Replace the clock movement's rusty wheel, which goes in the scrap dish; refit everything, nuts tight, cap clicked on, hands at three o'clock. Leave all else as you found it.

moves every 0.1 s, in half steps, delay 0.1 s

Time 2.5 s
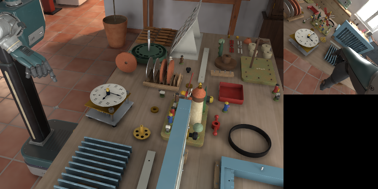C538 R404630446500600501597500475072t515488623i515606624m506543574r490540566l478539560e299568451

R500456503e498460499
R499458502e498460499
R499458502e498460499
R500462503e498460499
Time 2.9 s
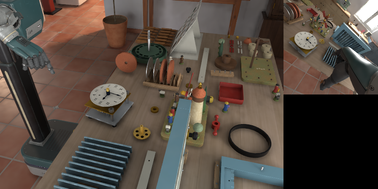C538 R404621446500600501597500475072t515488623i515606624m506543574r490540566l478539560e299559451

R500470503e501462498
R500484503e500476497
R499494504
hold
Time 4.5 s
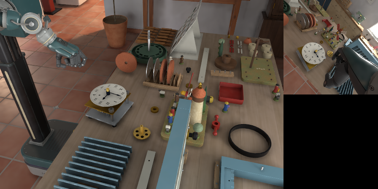C538 R437632462499600500600501508026t517517607i517574608m506543574r490540566l479539560e339556437

R600546551500472497500t500506499
R600548551500472497500t500501500
R589548549500474497500t500499500
R565548538500480497500t500500499
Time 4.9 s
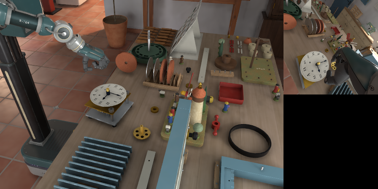C538 R460645473499600500596501529018t517523607i517568608m506543574r490540566l479539560e365558441

R532548521500488497500i500498499
R509544508t500506498i501494497m500500498r500500498l500500498
R497536503t500503500i500501500m500501500r499500500l501500500
R497524503t500504499i500497499m500500499r500500499l500500499
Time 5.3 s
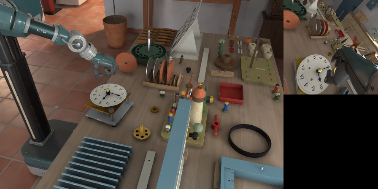C538 R462653474500600500595500532012t517527605i518564606m506543573r490540565l479539559e373563442

R499510504t500500501i499503501m500500501r500500501l500500501
Rt500499501m500500501
hold
Ri500501501
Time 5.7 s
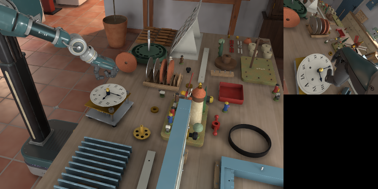C538 R462654474500600500595500532014t517526606i517568608m506544574r490540566l478539560e374563442

hold
hold
R498498506
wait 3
R496512502
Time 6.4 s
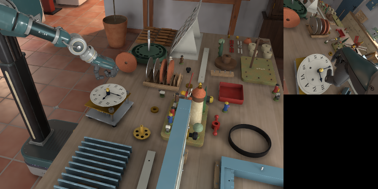C538 R462654474500600500595500532014t517526606i517568608m506544574r490540566l478539560e374563442

R496528502500502500500
R496544502
R496550502
R496550502500502500500
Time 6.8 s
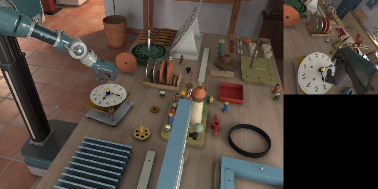C538 R462661474500600500595500532014t517526606i517568608m506544574r490540566l478539560e378564444

R496544502t500503500i500497500
R497536503t501505500i501495500
R496530505500500500500i501495500
R496516505i500495500
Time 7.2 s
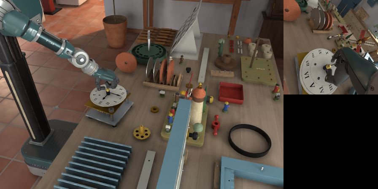C538 R462671474500600500595500531008t518530606i518563608m506544574r490540566l478539560e383566446

Ri500495500
Rt500501500i501495500
Rt500502500i501495500
Rt500504500i500499500
